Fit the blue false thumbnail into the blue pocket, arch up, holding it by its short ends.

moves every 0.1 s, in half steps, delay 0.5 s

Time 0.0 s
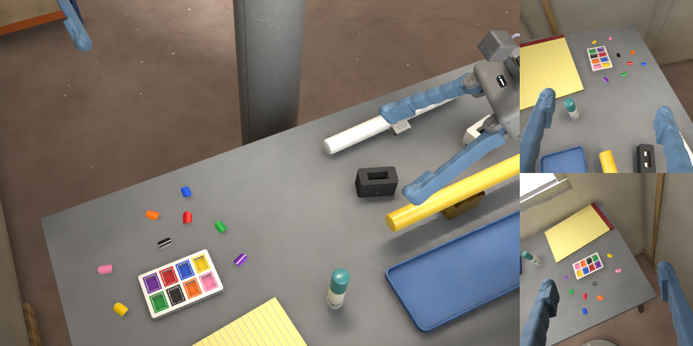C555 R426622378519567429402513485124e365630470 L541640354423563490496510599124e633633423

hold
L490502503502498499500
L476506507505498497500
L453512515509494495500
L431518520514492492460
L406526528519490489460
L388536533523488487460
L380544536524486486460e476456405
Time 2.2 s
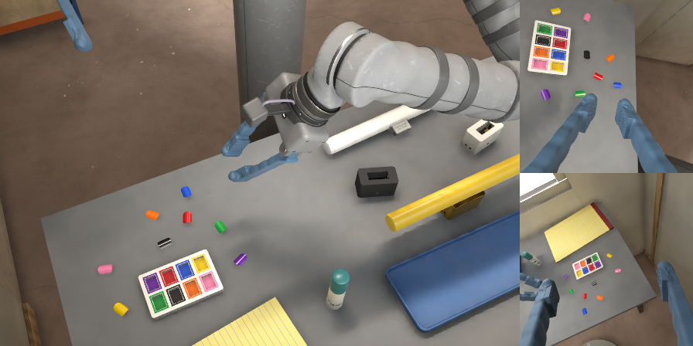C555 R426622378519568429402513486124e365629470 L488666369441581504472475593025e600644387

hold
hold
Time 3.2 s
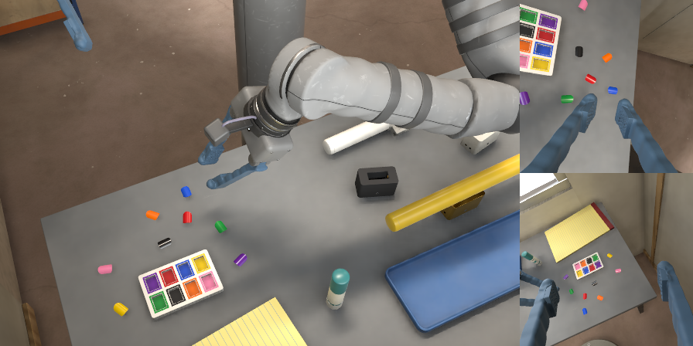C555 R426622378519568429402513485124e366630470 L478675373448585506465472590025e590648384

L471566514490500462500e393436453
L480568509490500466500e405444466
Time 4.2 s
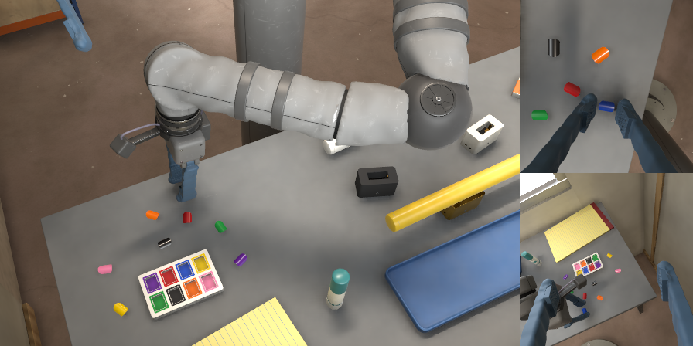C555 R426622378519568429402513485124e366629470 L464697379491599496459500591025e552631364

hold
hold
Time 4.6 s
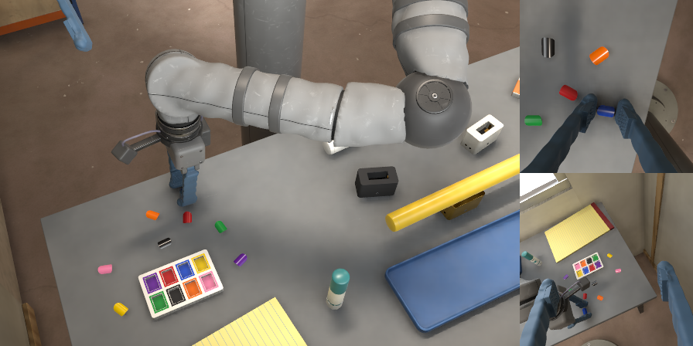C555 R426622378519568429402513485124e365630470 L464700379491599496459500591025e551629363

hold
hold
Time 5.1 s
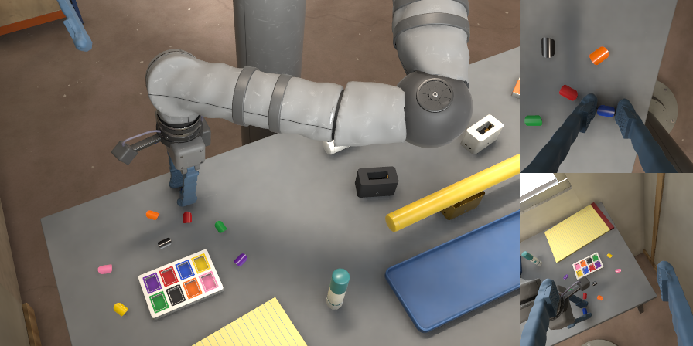C555 R426622379519567429402513485124e365630470 L464700379491599496459500591024e551628363

L500488500
L500482500
L500482500
L500486500
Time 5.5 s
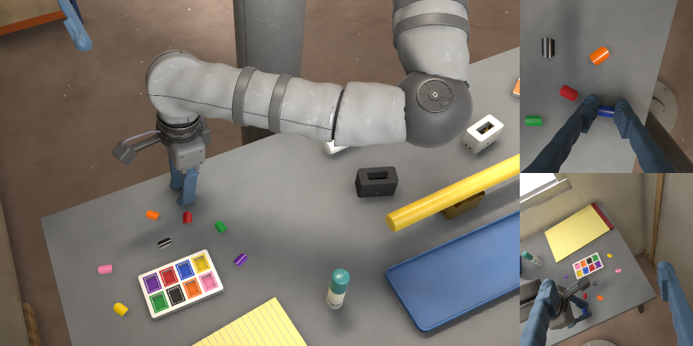C555 R426622378519568429402513485124e365630470 L464700379491599496459500591020e551628363

hold
hold
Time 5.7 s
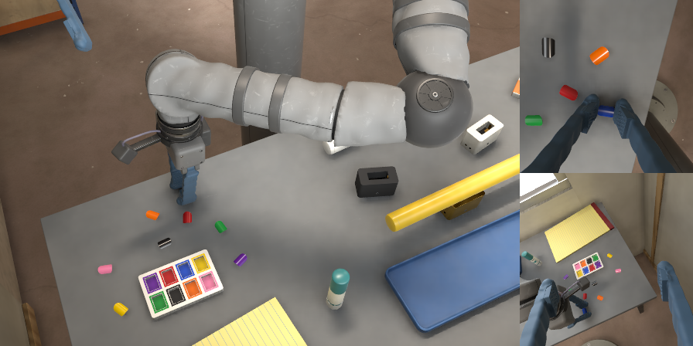C555 R426622378519567429402513485124e365630470 L464700379491599496459500591020e551628363

hold
hold
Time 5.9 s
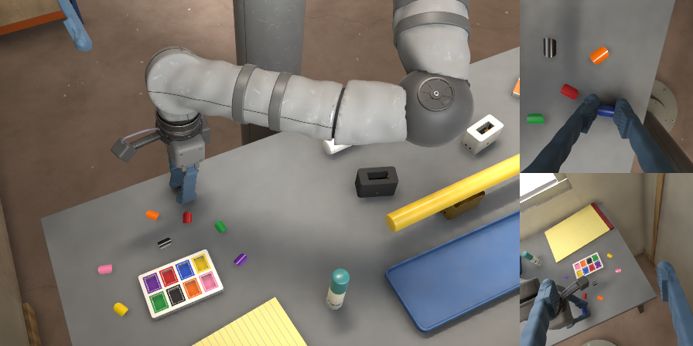C555 R426622378519567429402513485124e365630470 L464699379491599496459500591020e551627362

L500498491
L501498481
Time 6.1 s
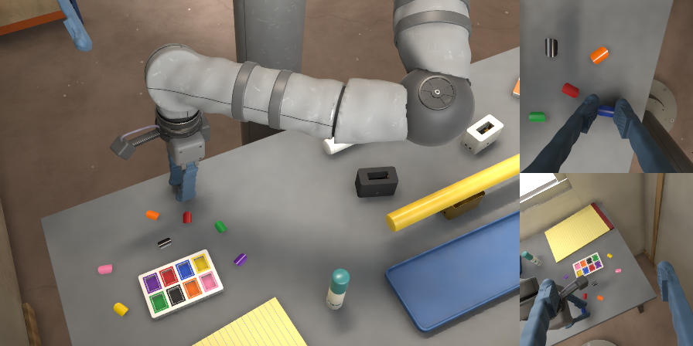C555 R426622378519567429402513485124e365630470 L464697379491599496459500591020e551627362

L501498465
L504500450
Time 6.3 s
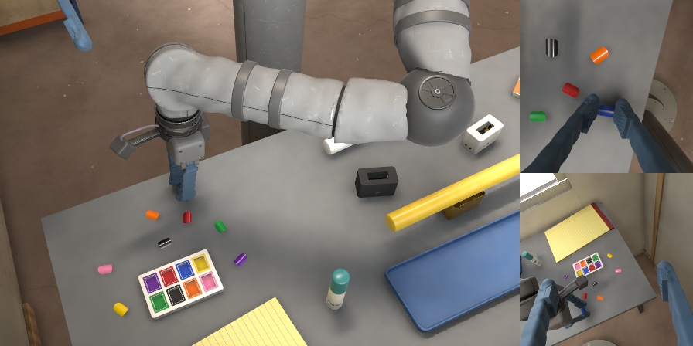C555 R426622378519567429402513485124e365630470 L464697379491599496459500591020e551626362

L505500431
L506500416
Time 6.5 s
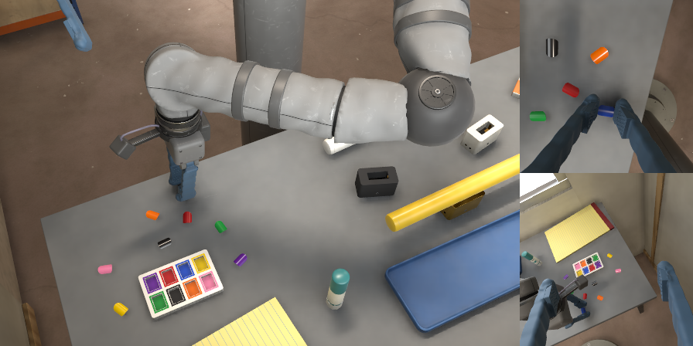C555 R426622378519567429402513485124e365630470 L464697379491599496459500591019e551626362

L504500406
L505498403
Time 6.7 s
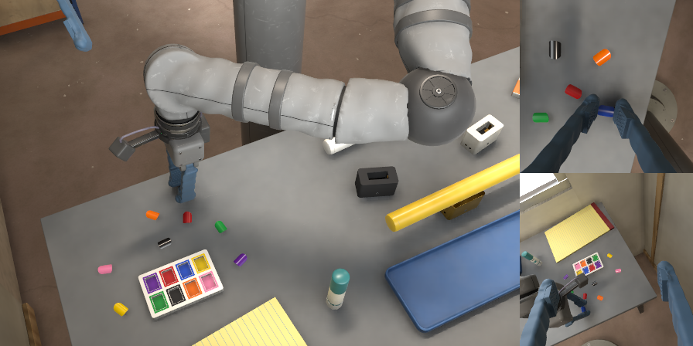C555 R426622378519567429402513485124e365630470 L464697378491599496459500591019e551626362

L506498400
L507498402
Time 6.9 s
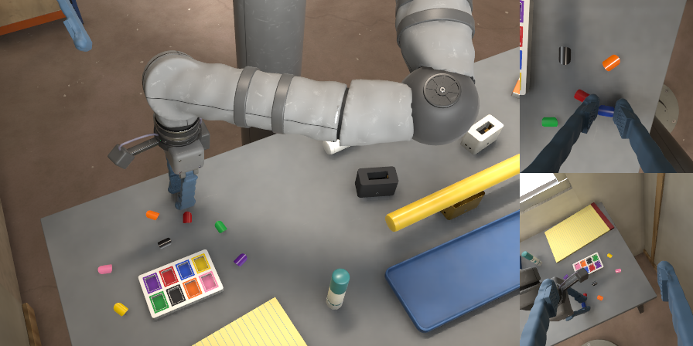C555 R426622378519567429402513485124e365630470 L464697374491599496459500591019e552625361

L505500412
L504502426
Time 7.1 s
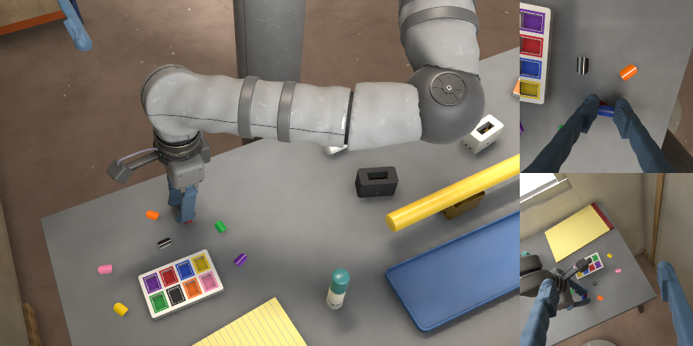C555 R426622378519567429402513485124e365630470 L465697367491600496459500591019e553624361

L503502443
L502500462
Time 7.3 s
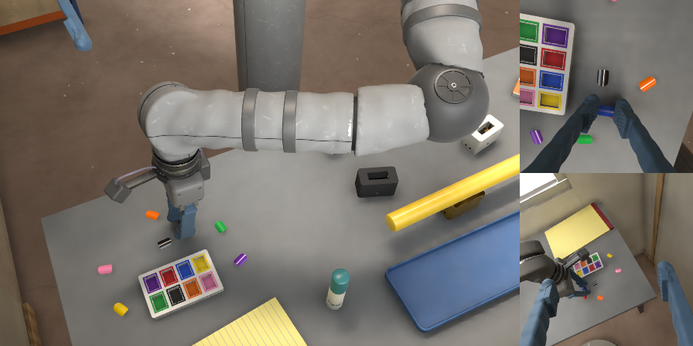C555 R426622378519568429402513485124e365630470 L465697359491600496459500591019e554623361

L502500478
hold
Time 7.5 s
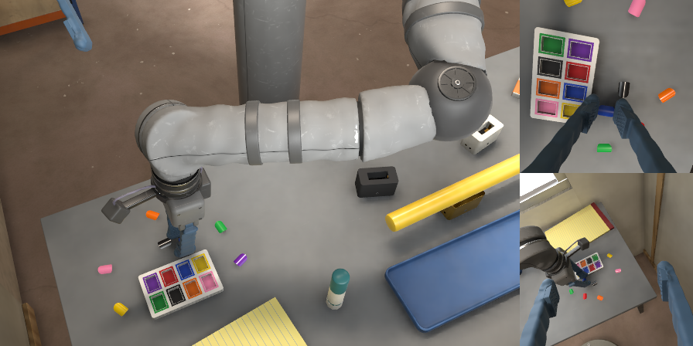C555 R426622378519568429402513485124e365630470 L466697351491600496459500591019e554622360

hold
hold
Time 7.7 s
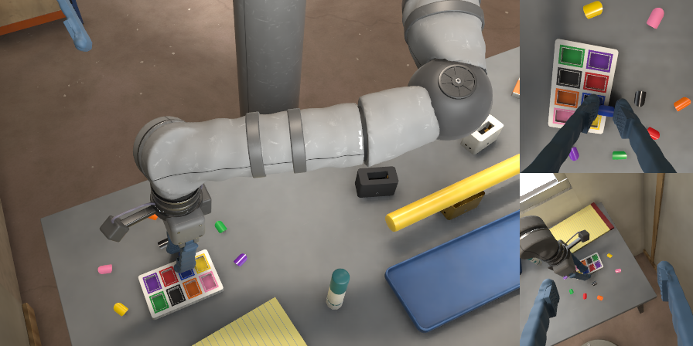C555 R426622378519568429402513485124e365630470 L466697345491600496459500591019e554621360

L500500500
hold
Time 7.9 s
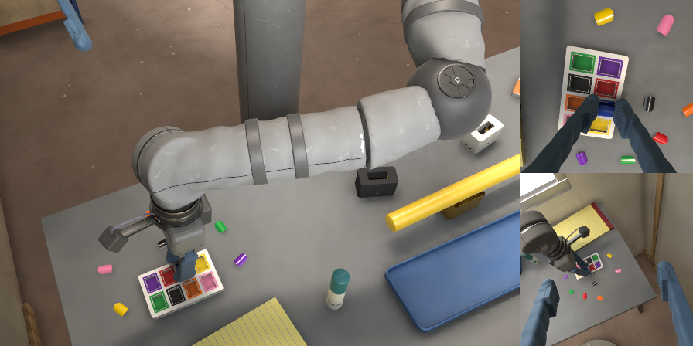C555 R426622378519568429402513485124e365630470 L466697342491600496459500591019e554621360

hold
L500502500
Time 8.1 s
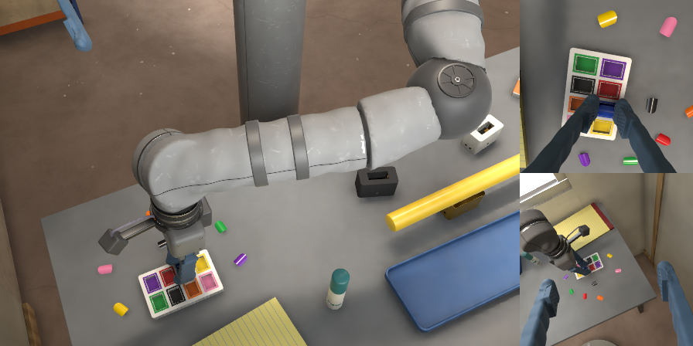C555 R426622378519567429402513485124e365630470 L466697341491599496459500591019e554620360

L500504500
hold
L500504500
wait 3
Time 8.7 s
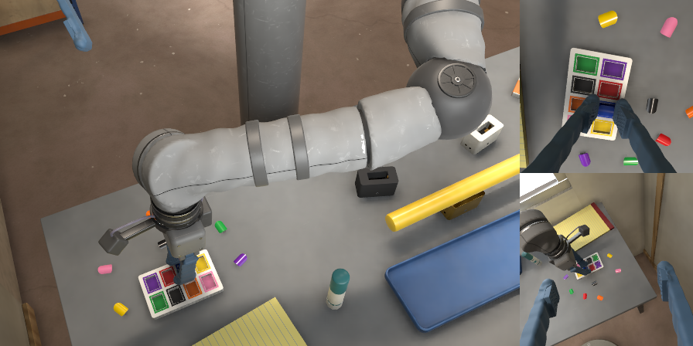C555 R426622378519567429402513485124e365630470 L466697341491599496459500591019e554620360

L500500500500500500503
hold
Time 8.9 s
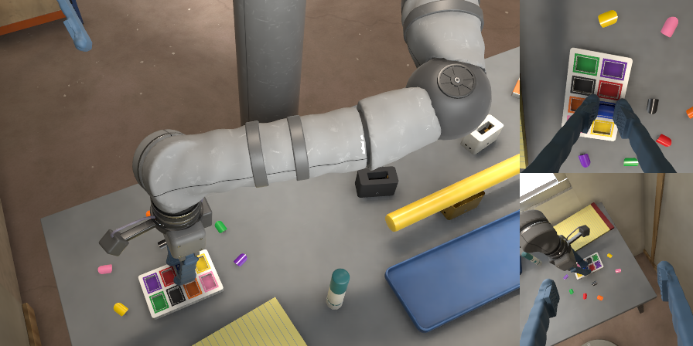C555 R426622378519568429402513485124e365630470 L466697341491599496459500591019e554621360

L500498500
L500492500
L503482501497500504500
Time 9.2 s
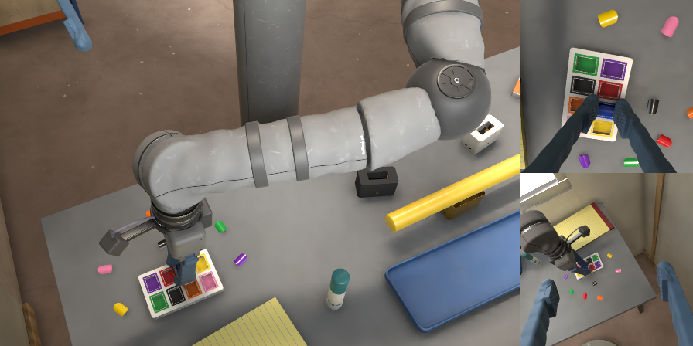C555 R426622378519567429402513485124e365630470 L466698341491599496459500591019e554621360

L508464502495500512500
L517450506489500522538
L530436513485500531500
L540432519484500537500
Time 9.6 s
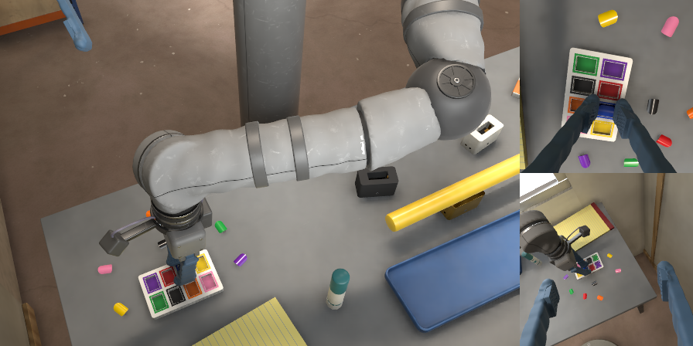C555 R426622378519567429402513485124e365630470 L466698341491599496459500591019e554621360

L546432520485500538500
L546438520486500536500
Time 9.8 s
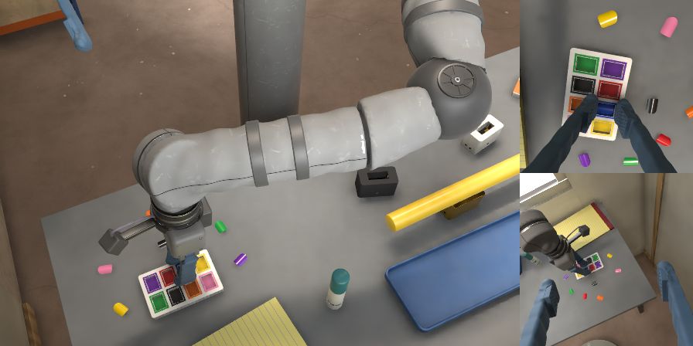C555 R426622378519567429402513485124e366630470 L466697341490599496459500591022e554620360

L538448518489500529500
L526460513492500523500
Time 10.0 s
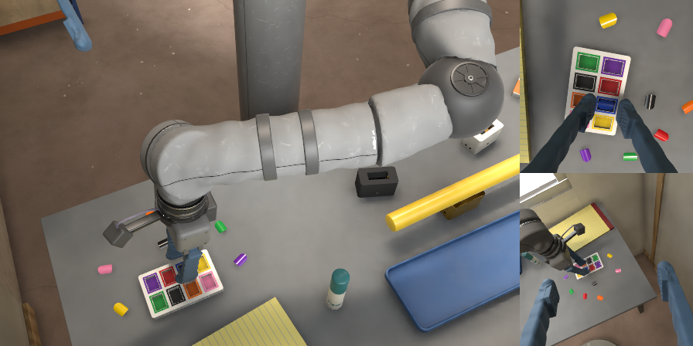C555 R426622378519567429402513485124e366630470 L467693342486599493459500591038e559620360

L514476508
L506488503497500506500
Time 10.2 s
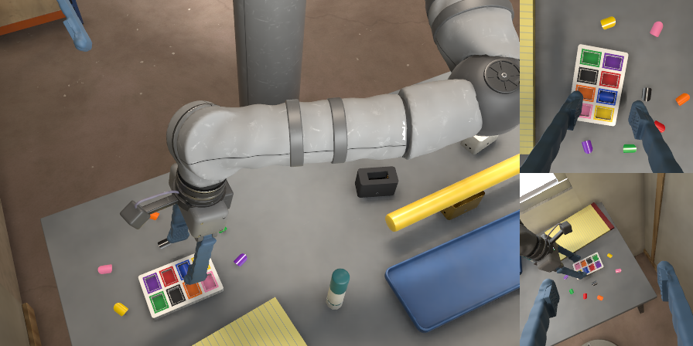C555 R426622378519567429402513485124e366630470 L469689343479597490459501591060e568620361

hold
hold
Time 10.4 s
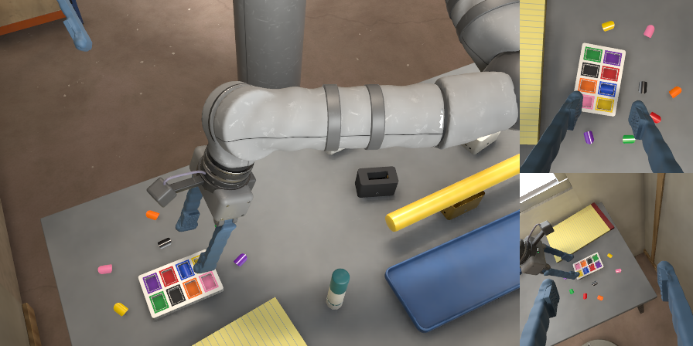C555 R426622378519567429402513485124e365630470 L474682345466593484459500591060e579620363

hold
hold
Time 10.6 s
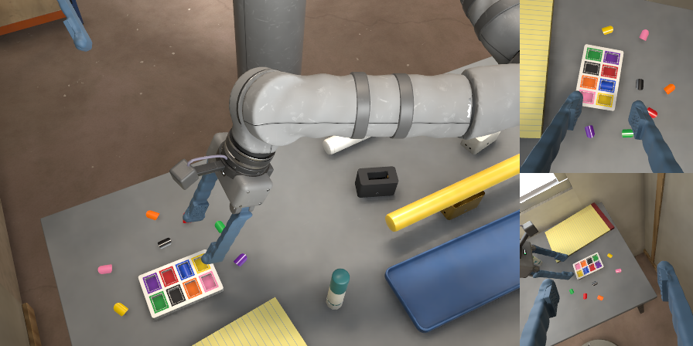C555 R426622379519567429402513485124e365630470 L476679346461590482459500591060e586620365

hold
hold
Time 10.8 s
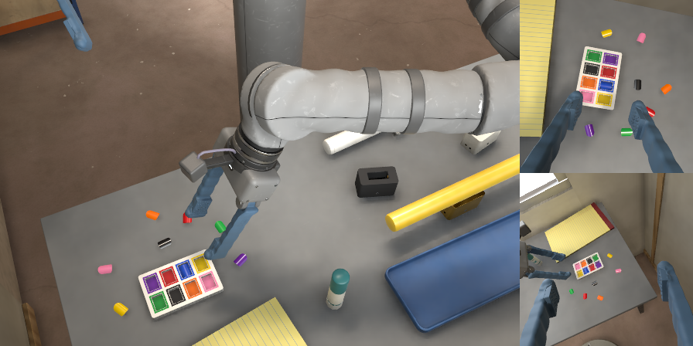C555 R426622378519567429402513485124e365630470 L477677346458589481459500591060e588620366

hold
hold
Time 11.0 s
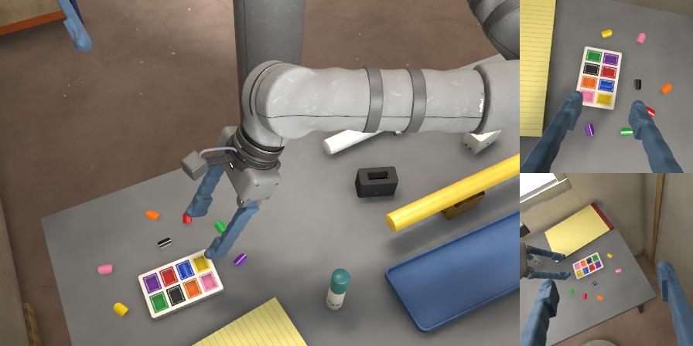C555 R426622378519567429402513485124e366630470 L477677346457588480459500591060e589620367

hold
hold
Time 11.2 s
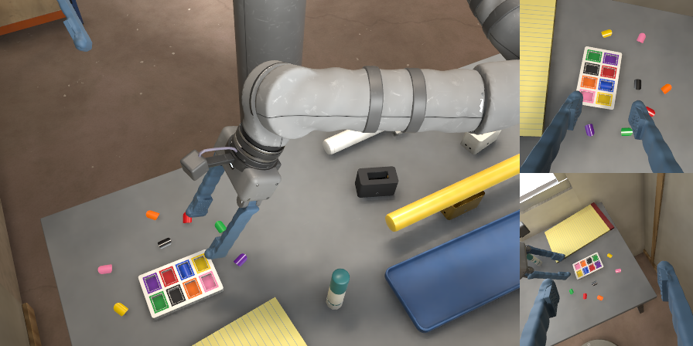C555 R426622378519567429402513485124e365630470 L477677347457588480459500591060e589620367

hold
hold
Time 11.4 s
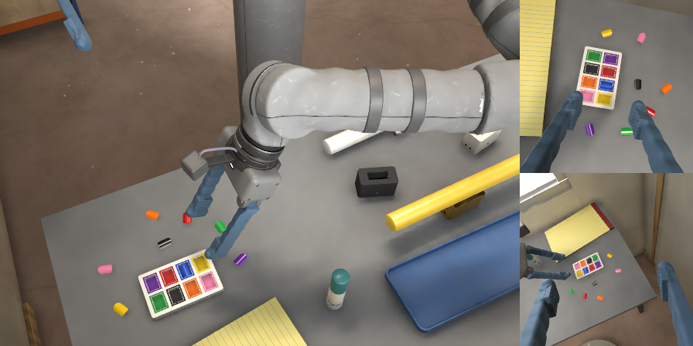C555 R426622378519567429402513485124e365630470 L477677347457588480459500591060e589620367

hold
hold
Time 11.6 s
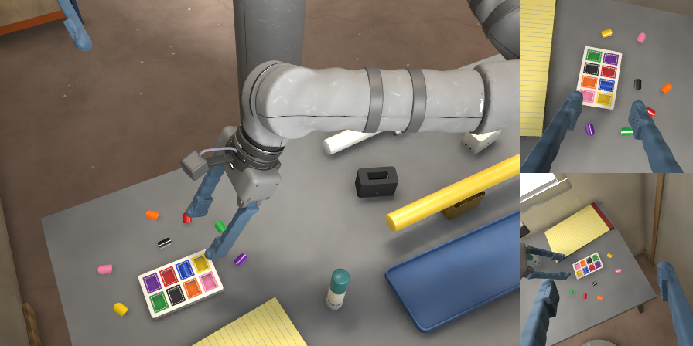C555 R426622378519567429402513485124e365630470 L477677347457588480459500591060e588620366

done
